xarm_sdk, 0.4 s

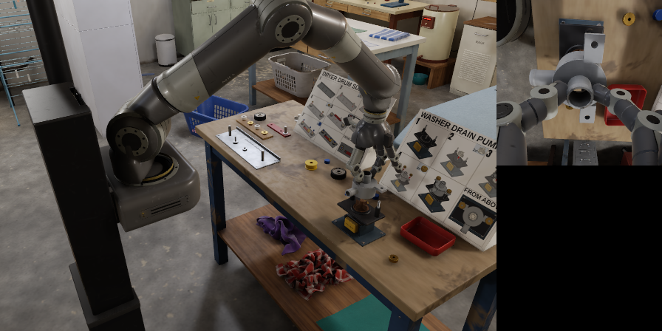R 656 -126 205, 0 0 -100, 100 2 0, 23, tips 0 -24 175, 30 100 175, 0 23 177, -30 105 172. Base. Camera -154 -856 866, 43 74 -51, 86 -51 -2
arm.set_servo_cartesian([656.3, -126.1, 205.0, -180.0, 0.0, 91.2])
arm.set_gripper_position(130)
arm.move_thumb(0.0, -23.9, 175.0)
arm.move_index(30.3, 99.7, 174.7)
arm.move_middle(0.0, 22.7, 177.2)
arm.move_ring(-30.3, 105.3, 172.1)
base.move(0.0, 0.0, 0.0)

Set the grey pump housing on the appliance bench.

arm.set_servo_cartesian([655.6, -115.3, 217.7, -180.0, 0.0, 91.1])
arm.set_gripper_position(49)
arm.move_thumb(0.0, -1.8, 166.0)
arm.move_index(30.3, 99.3, 174.9)
arm.move_middle(0.0, -10.3, 162.0)
arm.move_ring(-30.3, 108.1, 170.1)
